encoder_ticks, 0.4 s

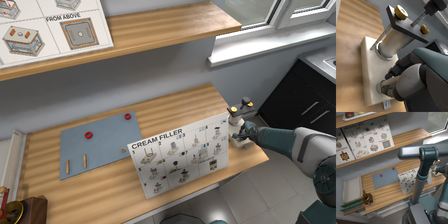R joints -50 41 105 -3 0, 426 467 80, 0 0 -100, 64 77 0, 12, tips 15 32 124, 21 59 125, 4 59 125. Torso joints 706. Base. Head 72 54. Camera -37 242 787, 18 55 -81, 95 -31 0
1475,2513,3243,2017,2049,12,15,32,124,21,59,125,4,59,125,706,0,0,2048,2863,2666

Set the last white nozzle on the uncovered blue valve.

1474,2513,3243,2017,2050,17,15,29,124,21,63,125,4,63,125,706,0,0,2048,2862,2666
